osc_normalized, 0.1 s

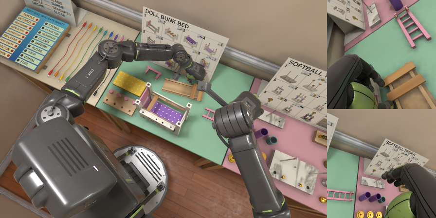R 478 -130 1207, 0 0 -100, 100 0 0, 96, tips 15 -12 123, 21 106 124, 4 106 125, -13 107 122, -28 104 102. L 616 116 832, -1 0 -100, -53 85 0, 15, tips 15 -26 124, 15 -68 125, 7 -43 74, -10 -40 66, -22 -40 59. Base. Camera 191 -137 1829, 20 24 -95, 75 -66 -1

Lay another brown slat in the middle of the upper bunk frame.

[0.000, 0.000, 0.000, 0.000, 0.000, 0.000, -1.00, 0.000, 0.000, 0.000, 0.000, 0.000, 0.000, 0.000, 0.000, 0.000, 0.000, 0.000, 0.000, 0.000, 0.000, 0.000, 0.003, -0.002, -0.007, 0.000, 0.000, 0.000, 0.69, 0.000, 0.000, 0.000, 0.000, 0.000, 0.000, 0.000, 0.000, 0.000, 0.000, 0.000, 0.000, 0.000, 0.000, 0.000, 0.000, 0.000, 0.000]
